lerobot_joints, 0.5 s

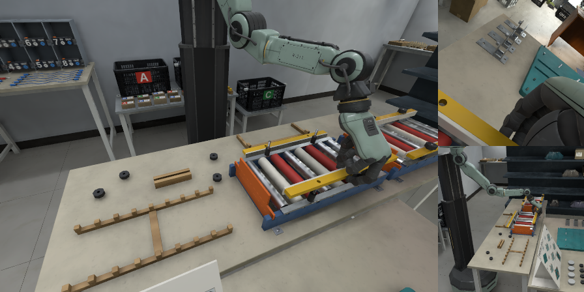R joints -39 35 55 -10 -61 19, 626 432 129, -12 -5 -99, 92 38 -13, 21, tips 20 35 149, 31 75 150, 8 76 150, -14 52 68. Torso joints 832. Base. Camera 1017 82 487, -81 0 -59, -1 100 2
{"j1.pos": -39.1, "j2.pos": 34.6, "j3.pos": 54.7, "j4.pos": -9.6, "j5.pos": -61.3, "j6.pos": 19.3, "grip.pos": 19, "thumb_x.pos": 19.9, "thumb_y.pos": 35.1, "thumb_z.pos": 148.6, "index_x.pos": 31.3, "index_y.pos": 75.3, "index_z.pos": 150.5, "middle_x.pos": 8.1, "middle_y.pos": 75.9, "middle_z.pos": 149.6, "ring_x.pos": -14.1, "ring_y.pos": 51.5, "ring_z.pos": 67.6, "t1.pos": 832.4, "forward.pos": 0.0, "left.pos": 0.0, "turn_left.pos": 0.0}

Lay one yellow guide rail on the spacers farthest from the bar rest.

{"j1.pos": -39.2, "j2.pos": 34.8, "j3.pos": 53.5, "j4.pos": -9.8, "j5.pos": -60.2, "j6.pos": 19.5, "grip.pos": 6, "thumb_x.pos": 22.6, "thumb_y.pos": 62.2, "thumb_z.pos": 139.1, "index_x.pos": 28.1, "index_y.pos": 59.4, "index_z.pos": 145.3, "middle_x.pos": 7.3, "middle_y.pos": 63.5, "middle_z.pos": 144.3, "ring_x.pos": -14.1, "ring_y.pos": 51.6, "ring_z.pos": 67.6, "t1.pos": 832.5, "forward.pos": 0.0, "left.pos": 0.0, "turn_left.pos": 0.0}
